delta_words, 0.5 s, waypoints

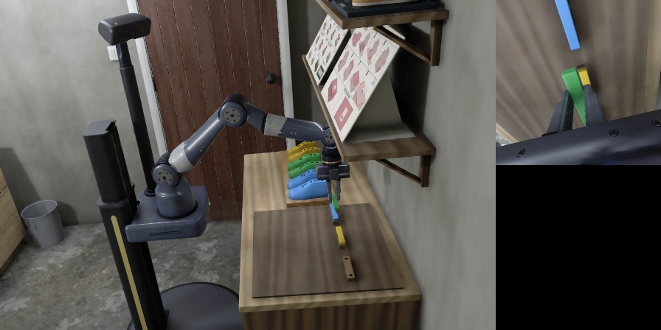R 217 861 1378, 0 98 -21, 100 0 -1, 17. Base. Camera 1005, -5 45 89, 99 10 0

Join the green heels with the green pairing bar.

R left 4 up 1 away 187 ccw 1 close 16 B500500500
